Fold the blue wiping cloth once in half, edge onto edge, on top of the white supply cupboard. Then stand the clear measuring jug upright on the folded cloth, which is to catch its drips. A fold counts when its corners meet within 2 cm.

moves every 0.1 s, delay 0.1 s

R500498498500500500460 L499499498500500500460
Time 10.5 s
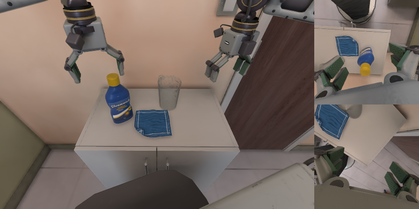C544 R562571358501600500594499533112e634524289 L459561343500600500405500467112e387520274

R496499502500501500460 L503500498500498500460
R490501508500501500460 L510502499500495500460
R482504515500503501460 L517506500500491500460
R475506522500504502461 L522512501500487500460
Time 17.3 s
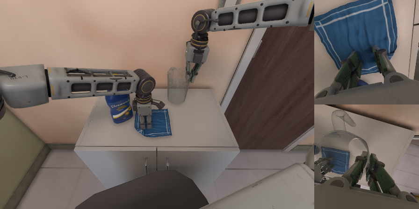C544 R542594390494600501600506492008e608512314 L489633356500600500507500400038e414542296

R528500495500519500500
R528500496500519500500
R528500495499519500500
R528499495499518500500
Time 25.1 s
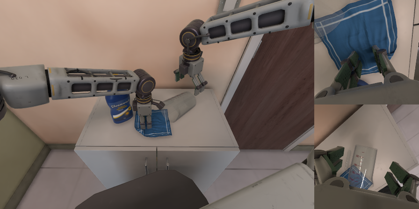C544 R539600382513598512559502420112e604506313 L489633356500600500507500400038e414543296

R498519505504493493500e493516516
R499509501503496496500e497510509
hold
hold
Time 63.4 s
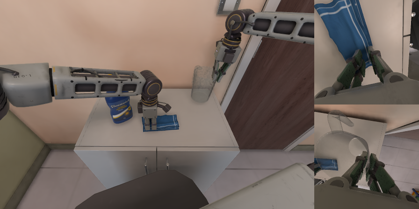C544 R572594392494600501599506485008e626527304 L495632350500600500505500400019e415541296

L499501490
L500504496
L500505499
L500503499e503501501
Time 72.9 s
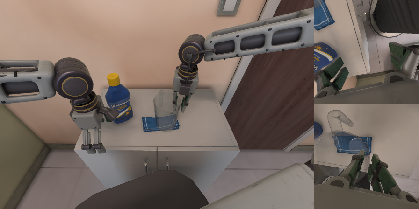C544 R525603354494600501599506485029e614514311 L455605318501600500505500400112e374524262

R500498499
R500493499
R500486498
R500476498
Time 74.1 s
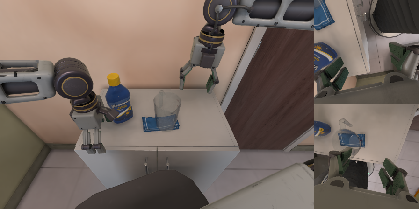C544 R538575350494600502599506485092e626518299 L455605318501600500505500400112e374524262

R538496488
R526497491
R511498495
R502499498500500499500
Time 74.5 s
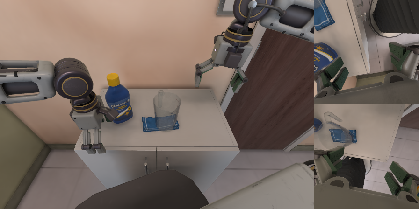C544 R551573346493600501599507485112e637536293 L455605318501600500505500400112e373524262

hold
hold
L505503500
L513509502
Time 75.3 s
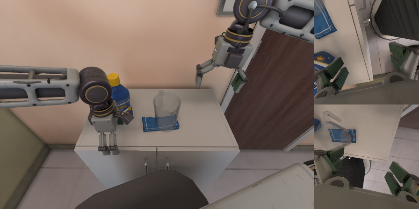C544 R551574346494600501599506485112e638537293 L468615322500600500505500400112e384526275

L536526508
L534524508
L531521508
L528518509
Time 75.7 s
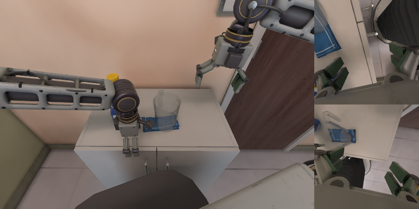C544 R551574346494600501599506485112e637537293 L481625325500600499505499400112e393530284

L521516507e523510515
L512514502
L505512498
L501510495
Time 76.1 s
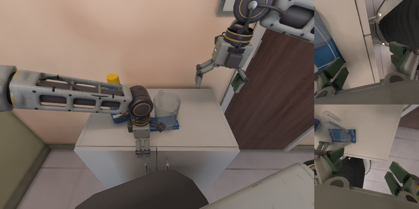C544 R551574346494600501599506485112e637537292 L489632327500600500505500400112e403534290

L499509494
L499508495
L500506497
L500505498
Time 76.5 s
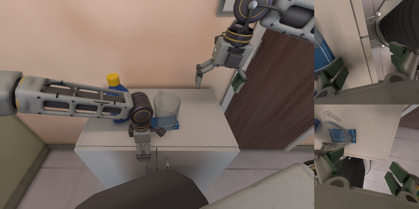C544 R551574346494600501599506485112e637537293 L489637326500600500505500400112e403537291

hold
L499500499
hold
hold
L499494499
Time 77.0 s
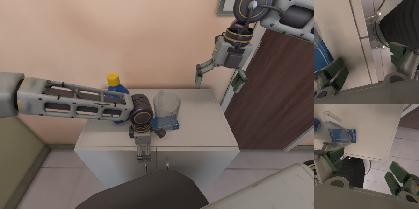C544 R551574346494600501599506485112e637537293 L489638326501600500505500400112e403537291

L499488498
L495479497
L490472495e490485491
L481468492
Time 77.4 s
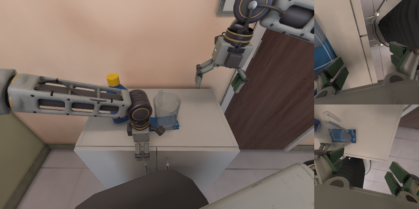C544 R551574346494600501599506485112e637537292 L487632325501600500506500400112e402535290

L474467490
L470467489
L467466490
L466467490
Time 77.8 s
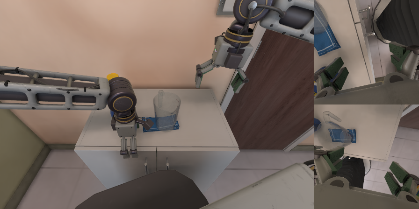C544 R551574346494600501599506485112e637537293 L477618321501600501505500400112e391528282

L466468491e475488472
L472474493
L480481495
L489490496
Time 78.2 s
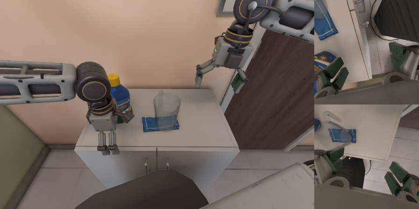C544 R551574346494600501599506485112e638537293 L464607318501600501505500400112e380523270

hold
hold
hold
hold
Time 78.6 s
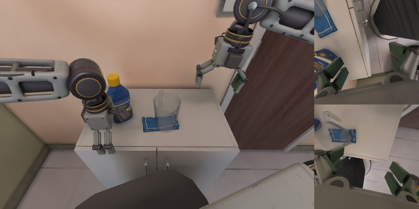C544 R551574346494600501599506485112e637537293 L462605318500600500505500400112e378523267

hold
hold
hold
hold
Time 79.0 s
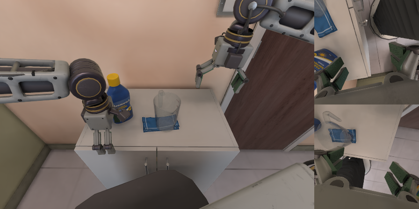C544 R551574346494600501599506485112e637537293 L462605318500600500505500400112e378523267

hold
hold
hold
hold
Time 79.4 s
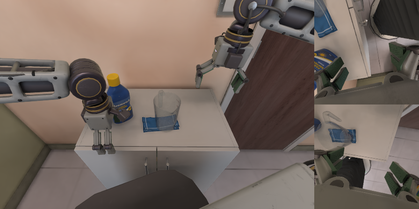C544 R551574346494600501599506485112e637537293 L462605318500600500505500400112e378523267

done
